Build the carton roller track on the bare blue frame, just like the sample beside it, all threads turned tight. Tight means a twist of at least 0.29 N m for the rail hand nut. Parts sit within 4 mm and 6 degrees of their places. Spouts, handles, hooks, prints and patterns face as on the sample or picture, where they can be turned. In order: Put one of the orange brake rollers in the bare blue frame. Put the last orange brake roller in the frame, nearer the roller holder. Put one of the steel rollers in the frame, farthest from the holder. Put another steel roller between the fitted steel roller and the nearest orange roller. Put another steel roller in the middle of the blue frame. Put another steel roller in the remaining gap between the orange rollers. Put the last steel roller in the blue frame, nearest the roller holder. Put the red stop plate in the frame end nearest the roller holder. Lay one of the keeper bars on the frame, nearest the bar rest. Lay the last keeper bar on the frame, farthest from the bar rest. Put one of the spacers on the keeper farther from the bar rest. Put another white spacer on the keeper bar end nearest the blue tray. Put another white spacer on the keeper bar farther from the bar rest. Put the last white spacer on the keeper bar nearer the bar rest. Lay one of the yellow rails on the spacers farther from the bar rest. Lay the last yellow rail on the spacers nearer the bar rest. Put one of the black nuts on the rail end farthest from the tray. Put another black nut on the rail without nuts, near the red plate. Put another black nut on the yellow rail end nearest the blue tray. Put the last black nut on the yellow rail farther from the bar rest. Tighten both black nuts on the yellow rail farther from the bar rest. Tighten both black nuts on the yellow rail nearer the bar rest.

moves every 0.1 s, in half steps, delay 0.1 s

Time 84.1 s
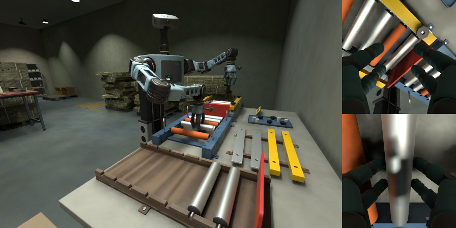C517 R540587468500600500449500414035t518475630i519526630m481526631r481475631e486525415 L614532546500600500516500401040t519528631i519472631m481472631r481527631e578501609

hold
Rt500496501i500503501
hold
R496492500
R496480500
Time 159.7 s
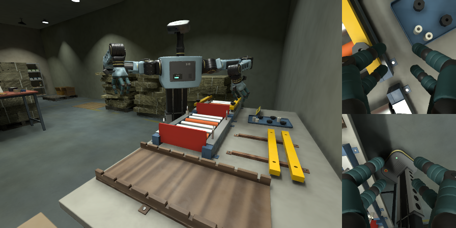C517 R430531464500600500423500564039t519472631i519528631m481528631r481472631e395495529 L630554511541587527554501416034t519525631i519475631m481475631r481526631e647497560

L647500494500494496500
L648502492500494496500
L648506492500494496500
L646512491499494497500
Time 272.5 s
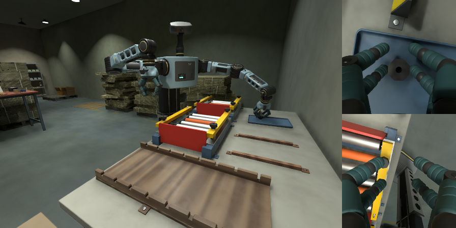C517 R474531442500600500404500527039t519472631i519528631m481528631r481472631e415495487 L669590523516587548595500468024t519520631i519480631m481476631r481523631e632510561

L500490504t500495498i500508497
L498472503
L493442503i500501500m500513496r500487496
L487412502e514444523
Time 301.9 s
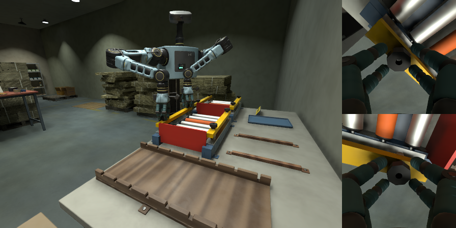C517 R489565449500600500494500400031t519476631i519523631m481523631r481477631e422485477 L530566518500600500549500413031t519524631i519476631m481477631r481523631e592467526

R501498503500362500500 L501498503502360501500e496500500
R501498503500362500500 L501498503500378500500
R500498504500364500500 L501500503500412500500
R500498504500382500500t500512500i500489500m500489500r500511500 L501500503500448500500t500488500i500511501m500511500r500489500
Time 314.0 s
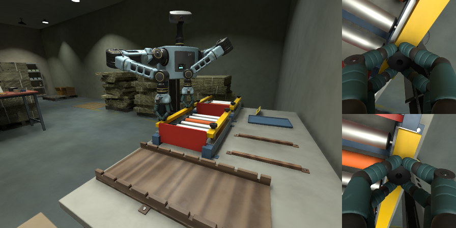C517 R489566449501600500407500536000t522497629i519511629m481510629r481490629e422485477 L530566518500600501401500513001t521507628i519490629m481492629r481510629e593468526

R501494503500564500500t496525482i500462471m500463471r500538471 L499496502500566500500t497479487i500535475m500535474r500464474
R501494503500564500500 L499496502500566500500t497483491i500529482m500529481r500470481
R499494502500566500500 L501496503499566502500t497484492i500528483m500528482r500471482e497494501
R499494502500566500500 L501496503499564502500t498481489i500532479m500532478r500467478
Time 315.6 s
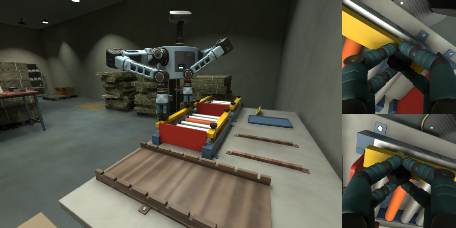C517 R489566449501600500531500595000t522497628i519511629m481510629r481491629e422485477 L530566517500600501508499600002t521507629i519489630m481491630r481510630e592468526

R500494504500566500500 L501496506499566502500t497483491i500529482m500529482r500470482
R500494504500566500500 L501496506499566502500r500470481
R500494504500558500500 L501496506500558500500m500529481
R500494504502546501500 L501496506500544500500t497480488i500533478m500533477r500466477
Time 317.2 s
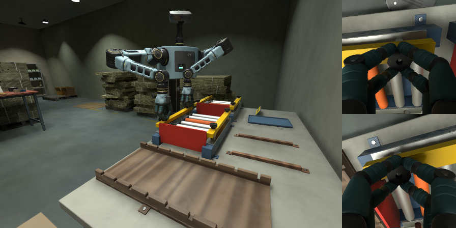C517 R489566449501600501571499571001t522495628i519512629m481510629r481489629e422486477 L530566517500600501565499576000t521506628i519489630m481493630r481509630e593469526

Rt497479503i500513502m500516502r500486502 L501496506500550500500
Rt498481502i500514502m500517502r500485502 L501496506500550500500
Rt498492500m500513501r500493501 L501496506499550502500
Rt499500500i500502500m500503501r500499500 L501496506499550502500
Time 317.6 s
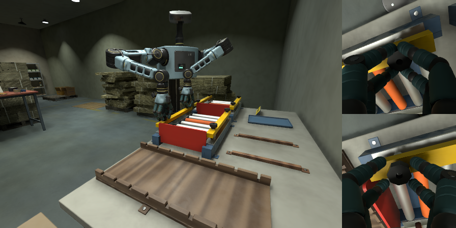C517 R489566449500600501571499571037t519472631i519525631m481526631r481475631e422485477 L530566517500600501584499555000t522505628i519489630m481493629r481509630e593469526

Rt500504500i500498500m500498500r500502500 L501496506500550500500
Rm500496500 L501496506500546500500
L501496506500532500500
Rm500498500
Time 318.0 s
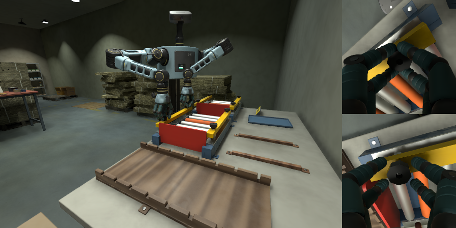C517 R489566449501600501571499571031t519476631i519524631m481525631r481476631e422486477 L530566517500600500595500532000t522505628i519489630m481493629r481509630e593469526

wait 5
R501498506
hold
hold
L501494506t498480487i500537474m500534474r500464474
Lt498493495i500520489m500517489r500481489
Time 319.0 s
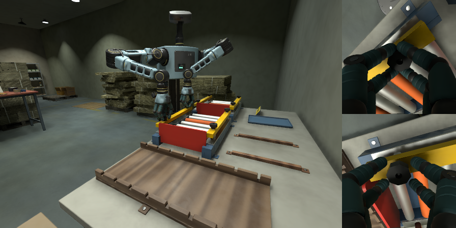C517 R489566449501600501571499571031t519476631i519524631m481523631r481477631e422486477 L530566517500600500596500529000t522504627i519489630m481494629r481509630e593469526

Lt497512502i500497499m500493500r500505499
L503494507t496519504i500488501m500483502r500514501
Lt496520503i500487501m500482501r500514501
Lt497519503i500487502m500481502r500514502
R500498504 Lt499508501i500492501m500486501r500505501
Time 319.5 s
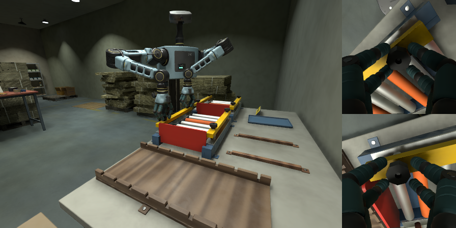C517 R489566450500600501571499571031t519476631i519524631m481523631r481477631e422486477 L530566518500600501596500529032t519525631i519477631m481477631r481523631e593469527

Lt500499500i500499500m500497500r500501500
Li500502500m500503500r500498500
hold
L500500500t500498500
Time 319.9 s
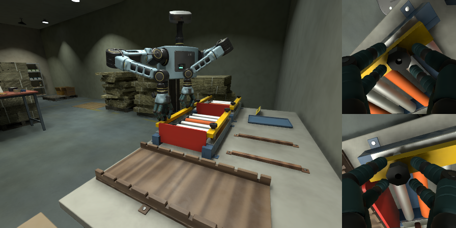C517 R489566450501600501571499571031t519476631i519524631m481523631r481477631e422486477 L530566518500600501596500529033t519524631i519476631m481475631r481524631e593469527

Lm500502500
hold
hold
L501500503500488500500
L502502504500470500500
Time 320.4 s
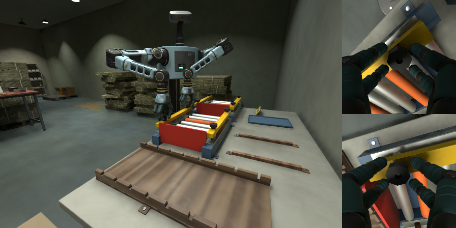C517 R489566450501600501571499571031t519476631i519524631m481523631r481477631e422486477 L530566517500600501595500530031t519523631i519476631m481477631r481523631e593469526

L502502504500434500500
L500500504500404500500e494500499
L500500504500382500500
L501500503500374500500
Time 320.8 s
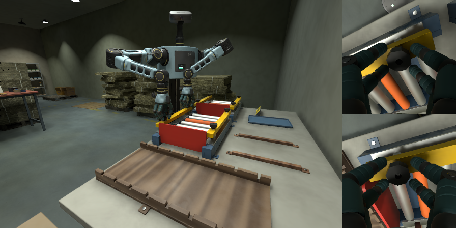C517 R489566450500600501571499571031t519476631i519524631m481523631r481477631e422486477 L530566518500600501577500563031t519523631i519476631m481477631r481523631e593469526

L501500503500370500500
L501498503500368500500
L501498503500368500500e500498500
L501498503500374500500t500495500i500506500m500505500r500495500
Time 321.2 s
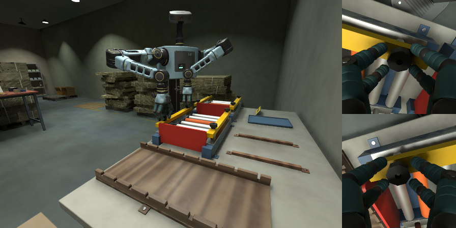C517 R489566450501600501571499571031t519476631i519524631m481523631r481477631e422486477 L530566517500600500514500599031t519523631i519476631m481477631r481523631e593469526

L501500503500402500500
L500500504500434500500t500495500i500506500m500505500r500495500
L500500504499466502500t500495500i500506500m500505500r500495500
Lt500495500i500506500m500505500r500495500
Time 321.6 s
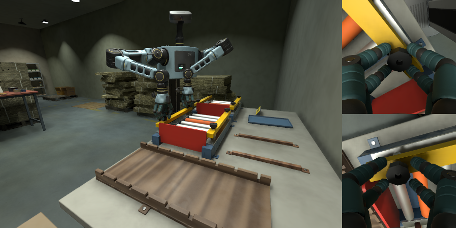C517 R489566450501600501571499571031t519476631i519524631m481523631r481477631e422485477 L530566518500600500461500592020t519518631i519482631m481482631r481518631e593469526

Lt500494500i500506500m500505500r500499500
Lt500494498i500509497m500509497r500491497
L501500503500500500500t500483492i500526486m500526487r500474487
Lt500479487i500533479m500533480r500466480
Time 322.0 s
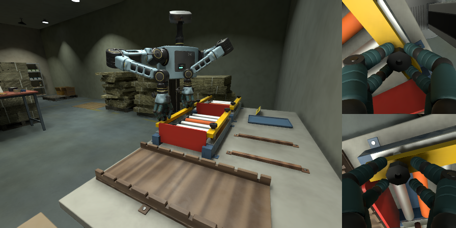C517 R489566450501600501571499571031t519476631i519524631m481523631r481477631e422485477 L530566518499600500457500591008t519512630i519488631m481486631r481515631e593469526

Lt500479489i500532480m500533481r500467481
Lm500531482
L501494506t499483491m500530482
Lt498481490i500533478m500533479r500465478
Lt498478487i500536474m500536475r500462474
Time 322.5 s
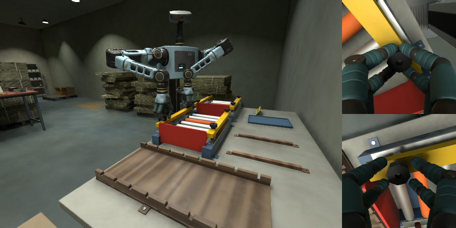C517 R489566450501600501571499571031t519476631i519524631m481523631r481477631e422485477 L530567518499600500458500591002t520508628i519490630m481489630r481512630e593469526

Lt498476484i500539469m500539470r500460469
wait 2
L501494506500516500500t498477485r500461470
L501494506500532500500
L501494506500544500500
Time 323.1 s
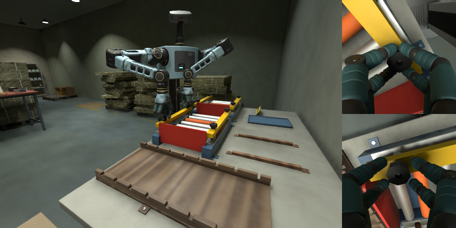C517 R489566450501600501571499571031t519476631i519524631m481523631r481477631e422485477 L530567518500600500459500591000t520507628i519490630m481490629r481511630e593469526

L499494506500548500500
L499494506500550500500
L498494508500550500500
L498494508500542500500
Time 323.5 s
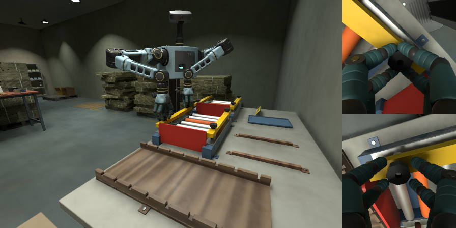C517 R489566449500600501571499571031t519476631i519524631m481523631r481477631e422485477 L530567517500600500487499599000t522506628i519490630m481493629r481511629e593469526

L499494509500532500500
L499494509500524500500
L499494509499522502500
L499494509499520502500
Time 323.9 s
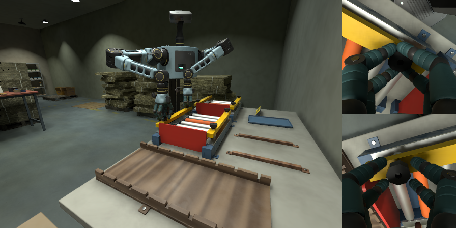C517 R489566449501600501571499571031t519476631i519524631m481523631r481477631e422485477 L530567517500600501503499600000t522504627i519490630m481493629r481511629e593469526

L499494509500520500500
L499494509500520500500
L499494509500520500500
L500498504500496500500
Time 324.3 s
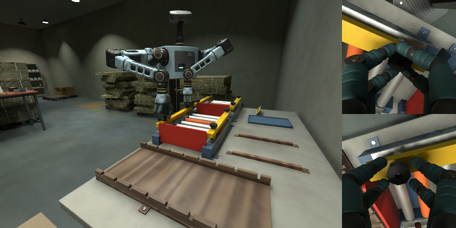C517 R489566449500600501571499571031t519476631i519524631m481523631r481477631e422485477 L530567517500600501513499599000t522503626i519490630m481493629r481511629e593469526

hold
hold
hold
hold
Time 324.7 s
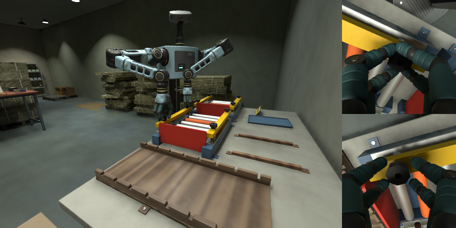C517 R489566450500600501571499571031t519476631i519524631m481523631r481477631e422485477 L530567517500600501510499599000t522503626i519490630m481493629r481510629e593470526

Lt497482488i500538470m500533473r500462471
L501496506t497491495i500526484m500521486r500474485
Lt497508502i500502498m500498499r500498498
Lt497519504i500487501m500484502r500512501
Lt497521504i500486501m500483502r500513501
Lt497522504i500485501m500482502r500514501
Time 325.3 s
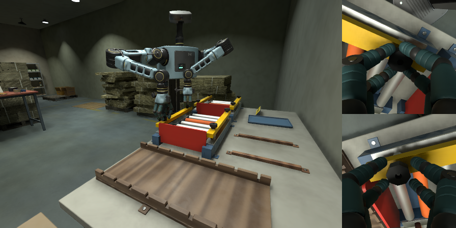C517 R489566450501600501571499571031t519476631i519524631m481523631r481477631e422485477 L530567517500600501510499600011t521512629i519485630m481488629r481515630e593470526

Lt497513502m500486502r500507501
Lt499501501i500498501m500497501r500502501
Lt500496500i500502500m500502500r500499500
hold
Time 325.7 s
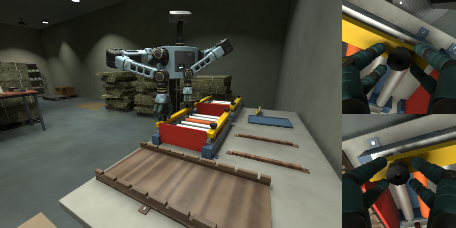C517 R489566450501600501571499571031t519476631i519524631m481523631r481477631e422486477 L530566517500600501510499599035t518526632i519475631m481474631r481525631e593469526

L501500503i500502500r500499500
L501500503t500499500
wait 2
R503482502500498500500 L503484499
R511466497500496500500 L509466496500496500500
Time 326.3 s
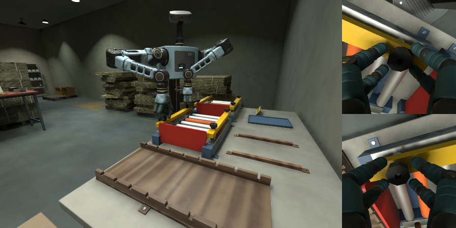C517 R489566450500600501571499571031t519476631i519524631m481523631r481477631e422485477 L530566517500600501510499599031t519524631i519477631m481476631r481524631e593469526

R531446484500486500500 L531446484500486500500
R556438471500474500500 L554438472498474499500
R577444458500462500500 L577444458498464499500
R592458449499456502500 L591456448500458500500
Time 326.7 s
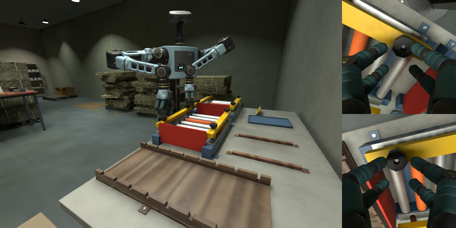C517 R494557446501600501564499577031t519476631i519524631m481523631r481477631e426493474 L535558514500600500501500600031t519524631i519477631m481476631r481524631e601464531

R599472446499454502500 L597470445500454500500
R600480444497452501500 L598480443500452500500
R602488445497452501500 L600488444498452499500
R601492447497452501500 L600494444498452499500e540498534
